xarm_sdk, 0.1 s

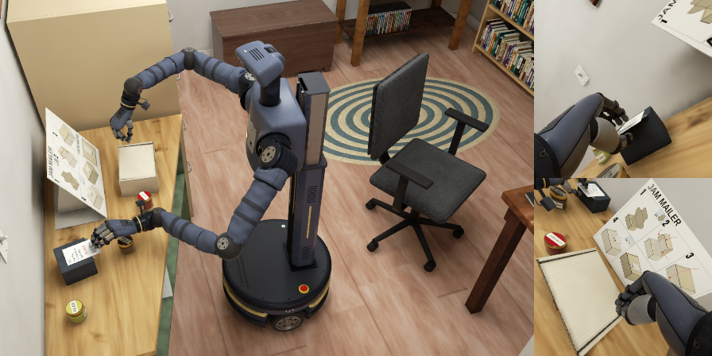R 586 -219 158, -12 -7 -99, 86 49 -14, 0, tips 14 41 124, 21 51 126, 4 50 125, -13 51 122, -28 53 110. L 715 238 83, 79 25 -56, -53 -16 -83, 22, tips 15 -29 124, 21 -65 125, 4 -66 125, -13 -66 122, -28 -68 109. Base. Camera 412 1488 1513, -17 -70 -69, -98 22 1
right.set_servo_cartesian([585.7, -219.4, 158.3, -171.8, -0.2, 119.8])
right.set_gripper_position(0)
right.move_thumb(14.3, 41.4, 123.7)
right.move_index(21.3, 51.1, 125.7)
right.move_middle(3.7, 49.7, 124.8)
right.move_ring(-12.9, 51.2, 121.7)
right.move_little(-27.7, 53.1, 109.6)
left.set_servo_cartesian([714.9, 237.9, 82.6, -123.9, 0.3, -72.6])
left.set_gripper_position(193)
left.move_thumb(14.7, -28.7, 124.3)
left.move_index(21.1, -65.3, 125.2)
left.move_middle(4.2, -65.6, 125.2)
left.move_ring(-12.8, -65.5, 121.8)
left.move_little(-27.8, -68.1, 109.1)
base.move(0.0, 0.0, 0.0)

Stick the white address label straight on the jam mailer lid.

right.set_servo_cartesian([597.7, -239.5, 163.5, -171.9, 0.0, 119.7])
right.move_thumb(15.3, 43.6, 122.5)
right.move_index(21.7, 49.4, 125.4)
right.move_middle(3.7, 49.6, 124.7)
right.move_little(-27.7, 53.4, 109.6)
left.set_servo_cartesian([720.7, 240.7, 80.1, -123.9, 0.3, -72.6])
left.set_gripper_position(194)
left.move_thumb(14.8, -28.7, 124.3)
left.move_index(21.0, -65.4, 125.2)
left.move_middle(4.3, -65.7, 125.2)
left.move_ring(-12.8, -65.6, 121.8)
